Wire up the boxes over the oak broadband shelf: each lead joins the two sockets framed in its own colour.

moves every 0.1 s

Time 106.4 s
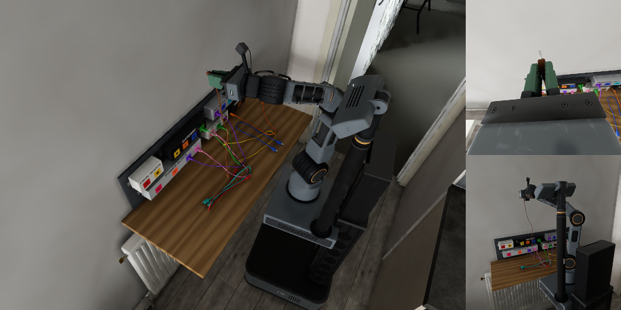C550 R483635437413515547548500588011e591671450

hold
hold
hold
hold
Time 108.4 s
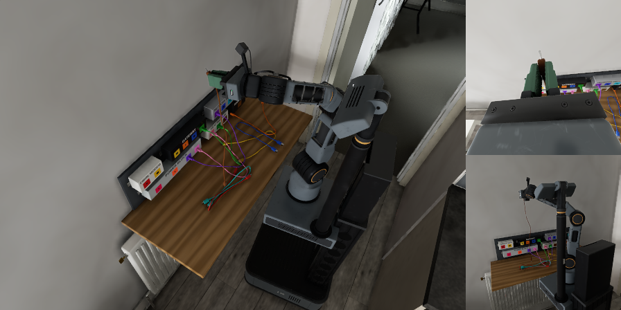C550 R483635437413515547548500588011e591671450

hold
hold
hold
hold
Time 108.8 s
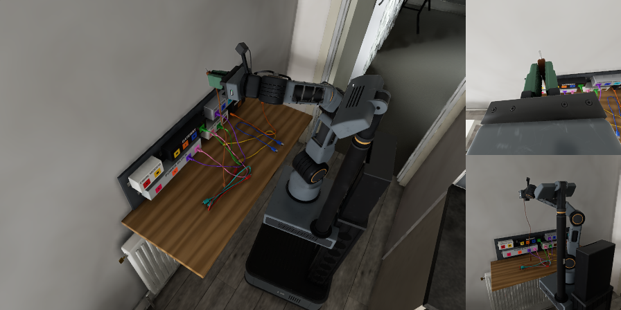C550 R483635437413515547548500588011e591671450

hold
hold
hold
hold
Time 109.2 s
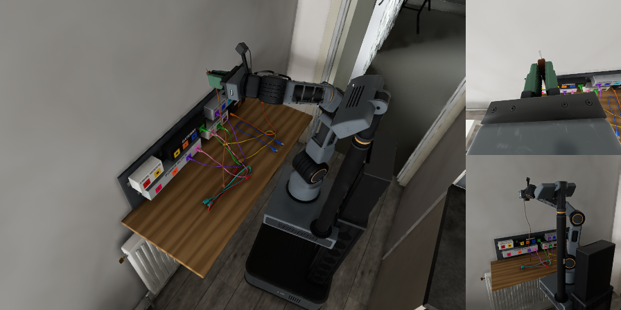C550 R483635437413515547548500588011e591671450

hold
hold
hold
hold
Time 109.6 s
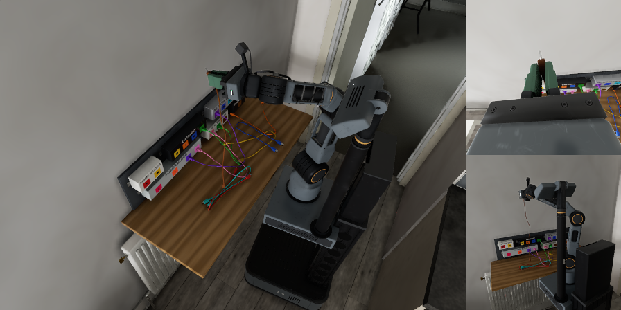C550 R483635437413515547548500588011e591671450

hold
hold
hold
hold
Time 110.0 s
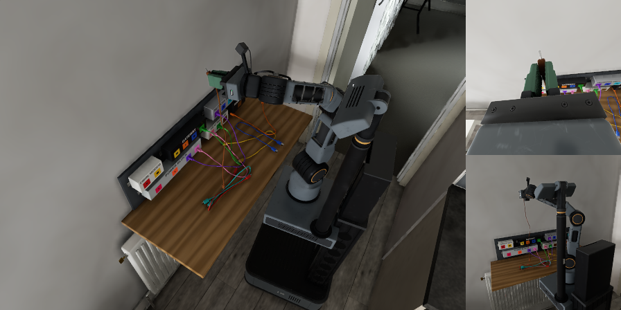C550 R483635437413515547548500588011e591671450

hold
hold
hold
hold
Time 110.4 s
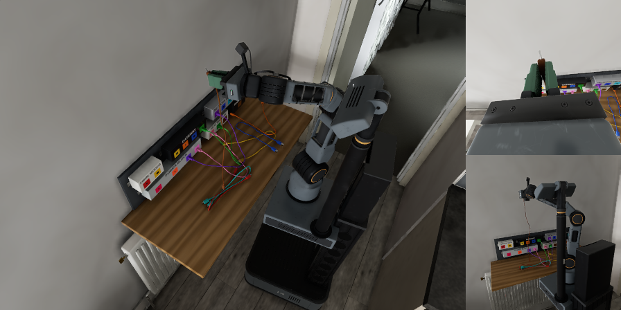C550 R483635437413515547548500588011e591671450

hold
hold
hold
R507499512500502500500
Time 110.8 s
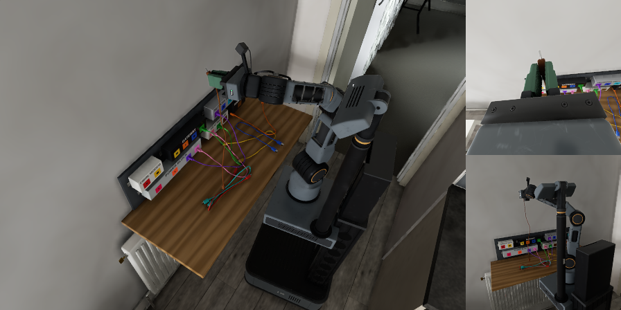C550 R483635438413515547548500588011e591671450

R514498525500505500500
R522498538500508500500
R526498545500510500500
R529498549500510500500
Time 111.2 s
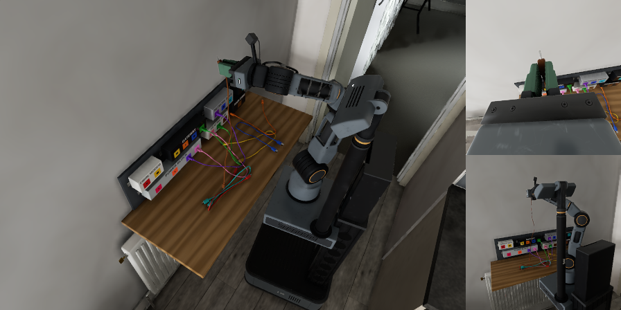C550 R492635454419514557558500582011e598673451

R531498550500511500500
R531498550500511500500
R530497550500511500500
R530497551500511499500
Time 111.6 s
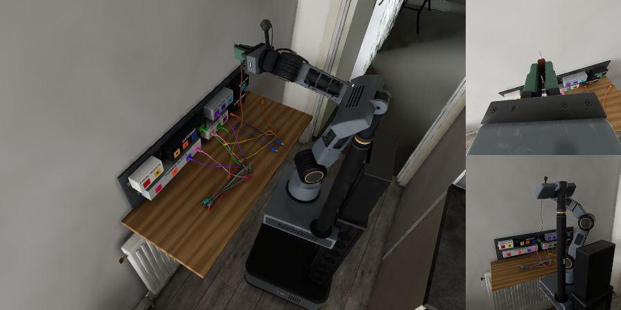C550 R504634475428514568569501572011e609676448

R531497550500511499500
R530498550500511500500
R530498550500510500500
R528498550500508499500
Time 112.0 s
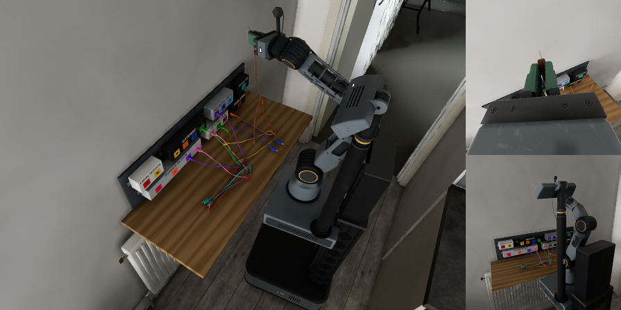C550 R515633494438515577578501563011e611677434

R527498548500505499500
R522498539501503500500
R518498531
R514499526
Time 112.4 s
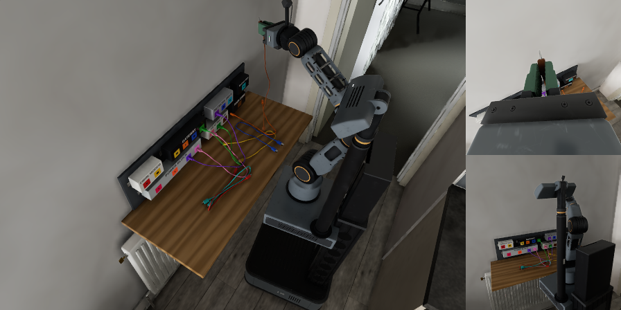C550 R525632510442514580581500559011e603677423

R514499526
R518499534
R524500544
R527501550500500500500
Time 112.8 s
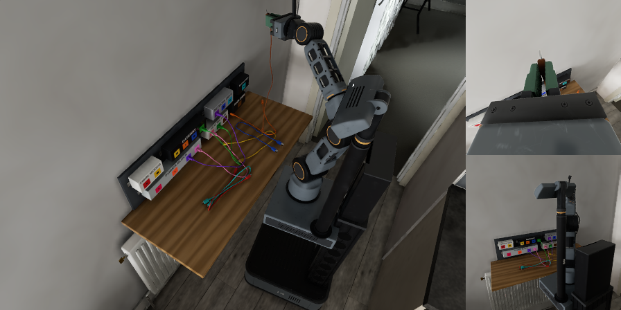C550 R535632527442515580581500558011e591674422

R528501550
R528502549
R527504549501500500500
R527508549
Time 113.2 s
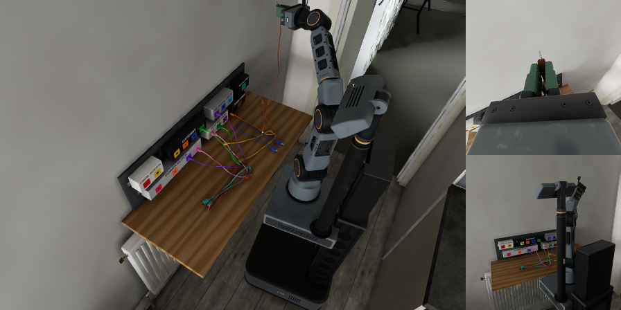C550 R547633548442514580581500559011e582671434

R527511549
R526516547
R525522544499500499500
R519533534496499497500
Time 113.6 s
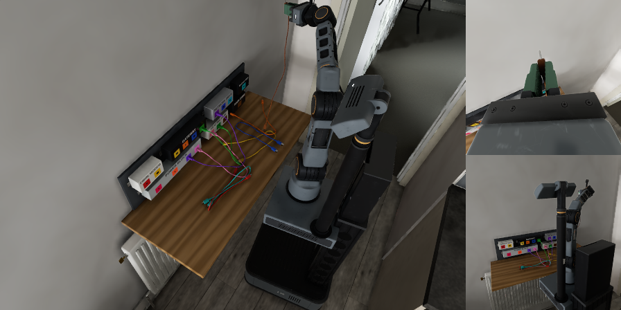C550 R558641567442516580581500559011e581671449

R512544523492497494500
R502552509489495492500
R494557500487494490500
R488558493487493489500
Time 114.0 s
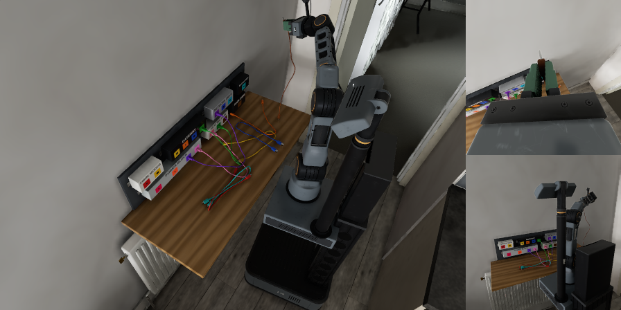C550 R558663570439535572576500565011e582671453

R484557490488493489500
R482556488488493489500
R480555486488493488500
R479554485489493488500
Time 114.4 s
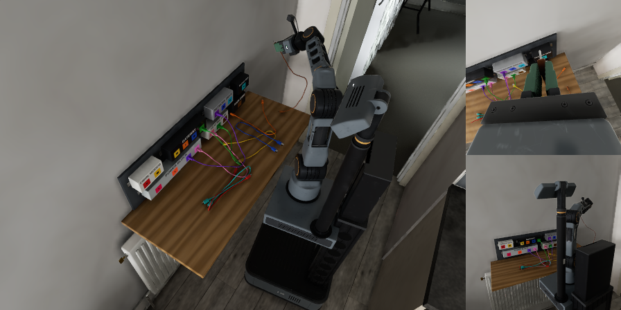C550 R550687565440555558569500572011e581671451

R478553485489493489500
R478552484490494489500
R478551483490494489500
R477549482491494489500
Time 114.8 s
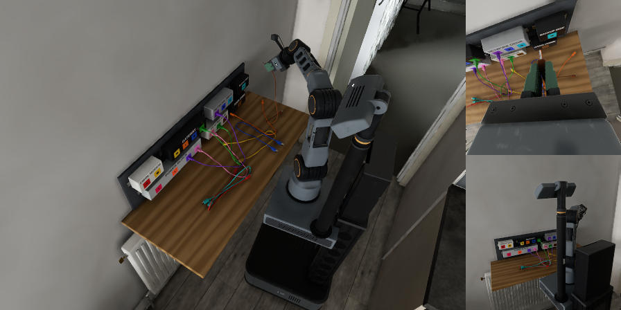C550 R541708558446572544563500578011e580671451

R477548483491495489500
R477549483491495488500
R477550483491494488500
R477550483492493488500
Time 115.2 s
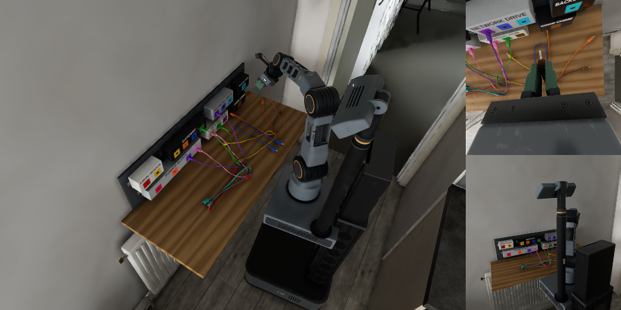C550 R531729550456585530556500583011e578671455

R477550483493494489500
R476549484495496492500
R475549486497498495500
R475549487
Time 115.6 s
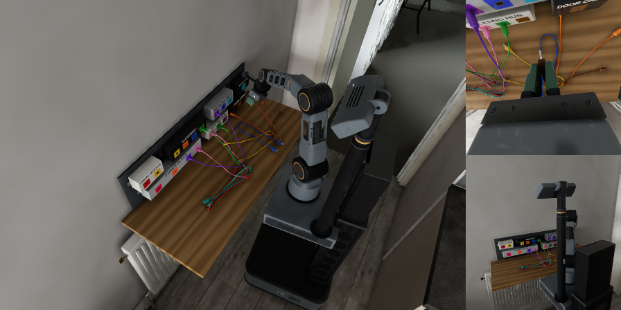C550 R521750544464591522551500586011e573673461

R475549489
R475549492
R476550496
R478546502500501501500
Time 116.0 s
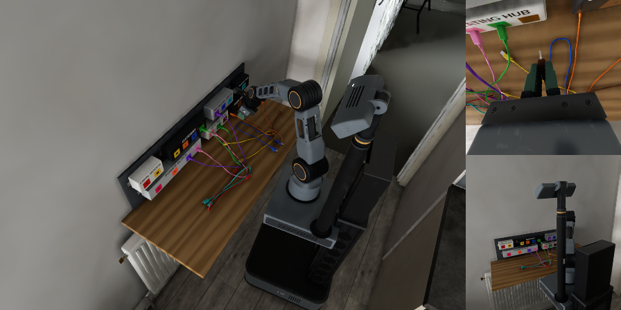C550 R511770541464591522552500586011e566676469

R480538508500502501500
R482524511
R485513510500501500500
R491504506500501500500
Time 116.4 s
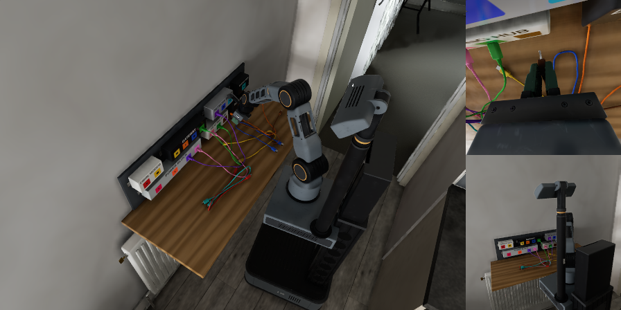C550 R504780545464591523553500585011e559681477

hold
hold
hold
hold
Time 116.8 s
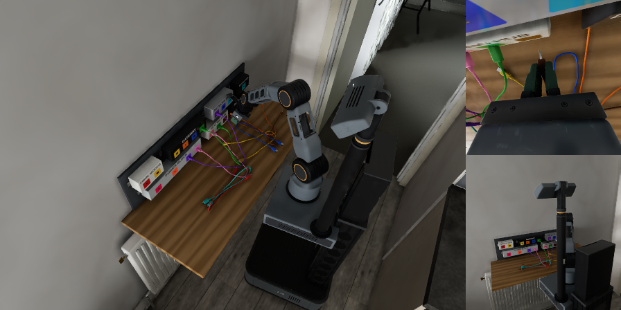C550 R503780545464591523554500584011e558682478

hold
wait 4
R497501499
R494502497
R492503497
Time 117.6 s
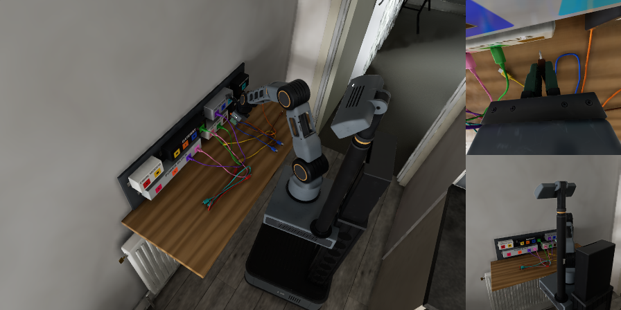C550 R502780544464591523554500584011e558682478

R491503497
R492502499
R493501501
R495500502
